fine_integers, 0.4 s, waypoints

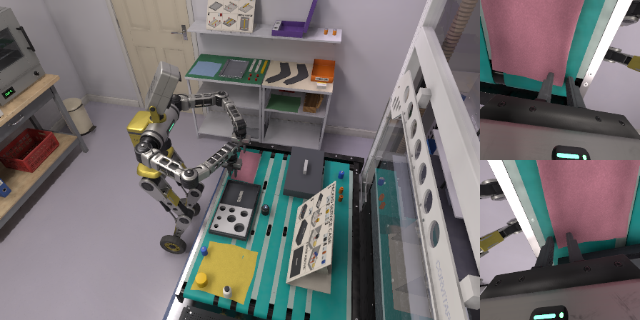R 477 -75 18, 0 0 -100, 100 -4 0, 25. L 485 134 18, 0 0 -100, -100 4 0, 25. Base. Camera 826 -1231 1370, -18 68 -71, 98 21 -4
47685,-7492,1803,22647,21745,-21,2487,48540,13415,1788,-21722,22666,21,2489,0,0,0

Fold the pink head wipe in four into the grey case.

47677,-7490,3613,22648,21742,-21,2487,48592,13471,3290,-22103,22080,-283,2489,-61,0,0
